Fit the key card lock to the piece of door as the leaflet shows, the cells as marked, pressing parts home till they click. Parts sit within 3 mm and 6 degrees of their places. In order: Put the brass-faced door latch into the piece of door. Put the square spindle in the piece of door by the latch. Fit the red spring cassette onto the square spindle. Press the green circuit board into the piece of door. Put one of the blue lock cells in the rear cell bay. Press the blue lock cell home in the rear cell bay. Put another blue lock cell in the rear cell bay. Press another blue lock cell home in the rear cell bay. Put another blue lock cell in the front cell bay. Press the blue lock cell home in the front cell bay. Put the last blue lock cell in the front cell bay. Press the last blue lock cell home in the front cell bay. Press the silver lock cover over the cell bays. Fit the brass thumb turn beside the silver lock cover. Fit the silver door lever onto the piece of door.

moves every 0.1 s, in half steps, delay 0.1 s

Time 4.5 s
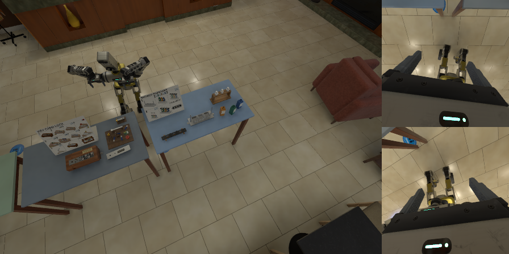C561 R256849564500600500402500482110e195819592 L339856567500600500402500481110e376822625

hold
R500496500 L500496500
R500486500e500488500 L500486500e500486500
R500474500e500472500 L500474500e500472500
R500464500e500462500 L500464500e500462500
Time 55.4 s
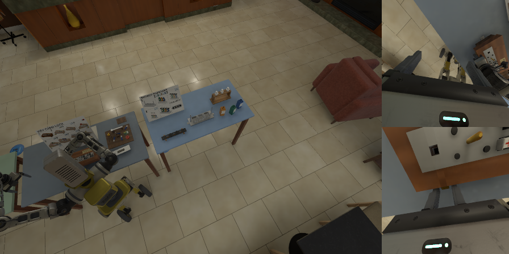C561 R229898355499600503592500540029e278820402 L188831312500600500544500590110e213798248

R531440527
R553450562e564464556
R569462584e584472570
R576472590497500499497e595482571
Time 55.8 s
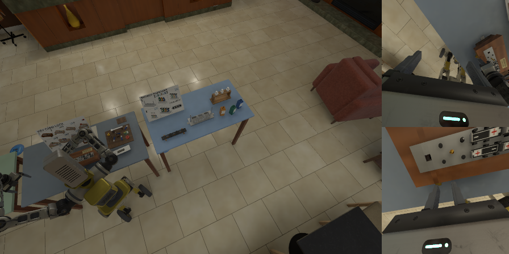C561 R235886361498600503592500540029e286813408 L188831312500600500544500590110e213798248

R576480592
R577486594
R580494597
R580498597e617516544
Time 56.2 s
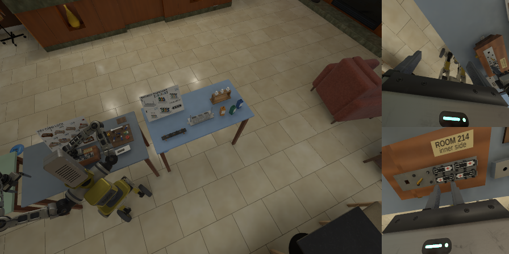C561 R254881384498600502591501540026e315812427 L188832312500600500544500590110e213798248

R580502595e617520533
R580502595499502498500e616528523
R580504597e617536514
R580504597499500498497e614542505
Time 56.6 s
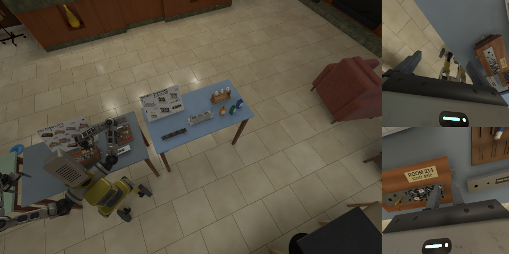C561 R271881405498600501592501540026e341818432 L188831312500600500544500590110e213798248

R580504595e609544496
R580502595
R580504597
R578504598
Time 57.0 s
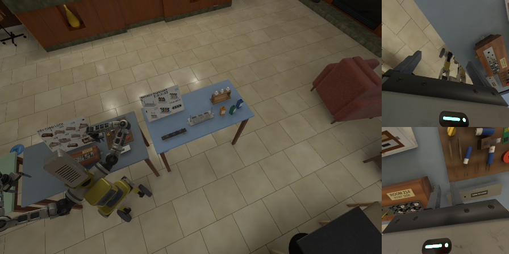C561 R286882423499600501592501540023e358826431 L188831312500600500544500590110e213798248

R578504596499500496500
R573504589
R555514566
R533522539
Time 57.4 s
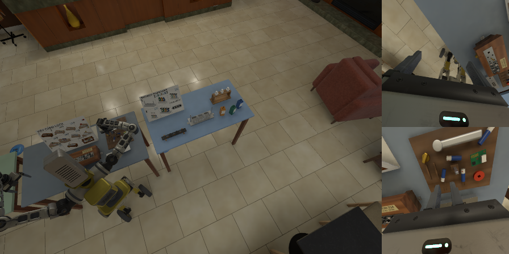C561 R302882443499600499592501540023e373835427 L188831312500600500544500590110e213798248

R515518520
hold
hold
hold
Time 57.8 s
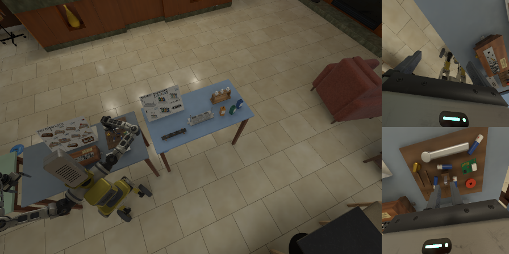C561 R307886448500600500592500540023e375837425 L188831312500600500544500590110e213798248

R502524499500502500500
R502548499
R502550499
R500538500502500499500
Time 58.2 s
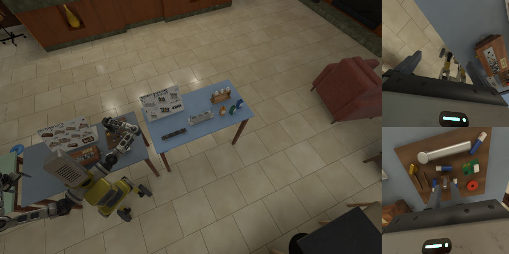C561 R307893448500600500592500539023e375838425 L188831312500600500544500590110e213798248

R500520500
R500506500
hold
R500500500500500500477
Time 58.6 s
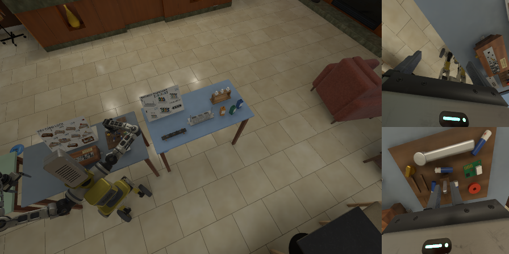C561 R307896448500600501592499539023e375838425 L188831312500600500544500590110e213798248

hold
hold
hold
R500496500
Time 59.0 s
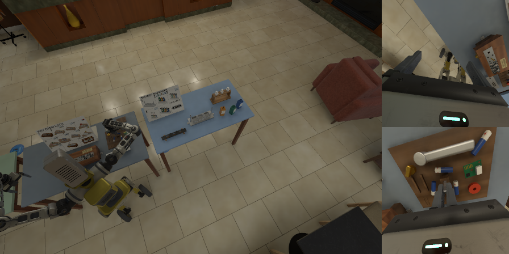C561 R307896448500600500592499539007e375838425 L188831312500600500544500590110e213798248

R500480500
R500462500
R500458500
R500464500
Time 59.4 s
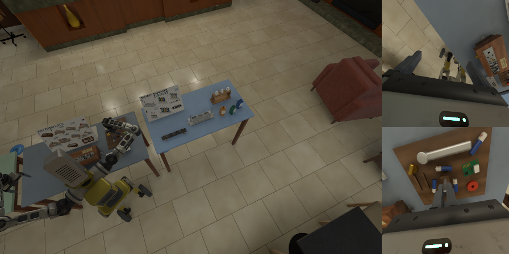C561 R307890448500600501592499539007e375838425 L188831312500600500544500590110e213798248

R500480500
hold
hold
R477492483
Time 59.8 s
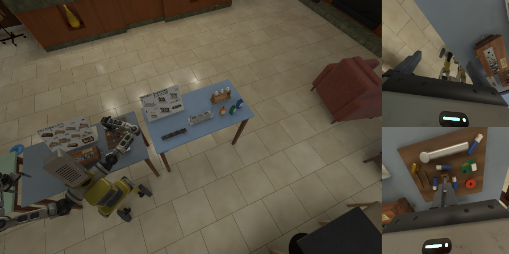C561 R307887448501600501592499539007e375837425 L188831312500600500544500590110e213798248

R452484466e467472516
R427478449e445454524
R411472438
R404470432
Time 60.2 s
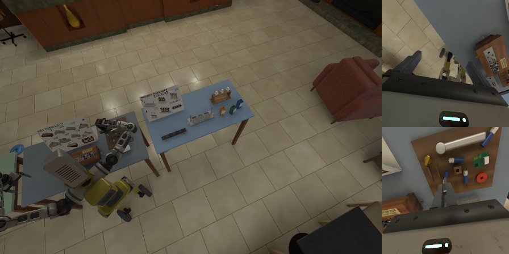C561 R293882438501600501592499539007e364829430 L188832312500600500544500590110e213798248

R402470430
R402470430499500503500
R402470430e399450501
R402470430e396452492
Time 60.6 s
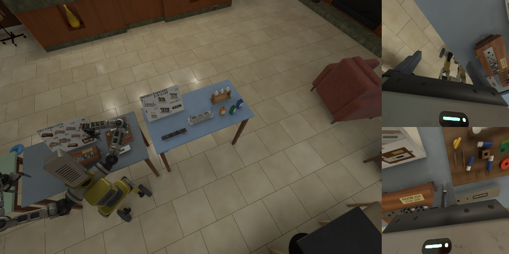C561 R274877424501600501592499539007e348821432 L188831312500600500544500590110e213798248

R402468430e395458484
R402470430e395468477
R403472428e396472468
R407478422e400476461
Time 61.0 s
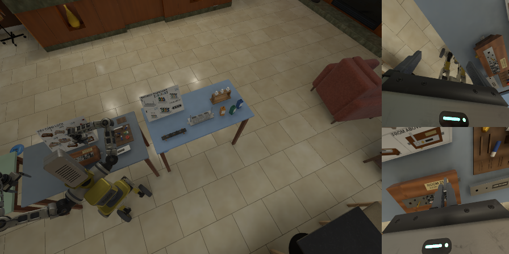C561 R250869407501600501592499539007e319810427 L188831312500600500544500590110e213798248

R412486416e401482454
R416496411e406490450
R423504406e411496444
R430510404e418502440
